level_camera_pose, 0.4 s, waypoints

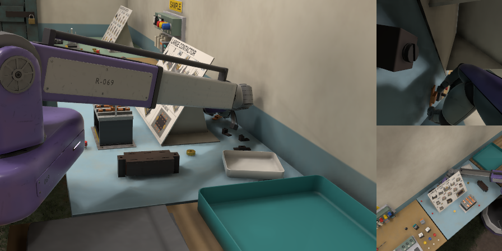R 133 462 1430, 28 55 79, -94 0 33, 16, tips 15 23 122, 15 72 123, 6 36 87, -9 31 78, -18 32 70. Base. Camera 479, 2 34 94, 100 -5 0
R533616607528555579406500533016t500500500i500500500m500500500r500500500l500500500 B500500500

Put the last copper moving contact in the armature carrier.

R533617607528555579406500533008t500508500i500498500r500500499l500500501
